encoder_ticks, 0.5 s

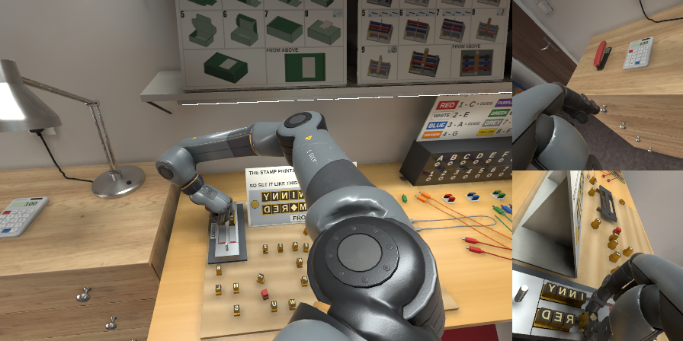R joints 67 67 -84 71 -87 105 -5, 487 -367 941, 0 0 -100, -93 -37 0, 0, tips 16 36 123, 25 58 125, 6 45 64, -14 43 56. L joints 43 56 -20 124 51 -99 50, 569 208 1182, 0 0 -100, -100 0 0, 96, tips 17 13 122, 29 -106 123, 6 -107 125, -18 -107 121. Torso joints 722. Base. Head -51 38. Camera 105 -67 1491, 50 -62 -61, -78 -63 0
2807,2808,1096,2860,1060,3246,1993,0,16,36,123,25,58,125,6,45,64,-14,43,56,2534,2685,1816,3453,2629,917,2618,96,17,13,122,29,-106,123,6,-107,125,-18,-107,121,722,0,0,2048,1469,2475

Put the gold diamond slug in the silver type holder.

2798,2793,1097,2827,1067,3240,2000,0,20,49,119,24,45,120,6,45,64,-13,43,56,2533,2685,1816,3454,2630,917,2618,96,17,13,122,29,-106,123,6,-107,125,-18,-107,121,722,0,0,2048,1471,2475
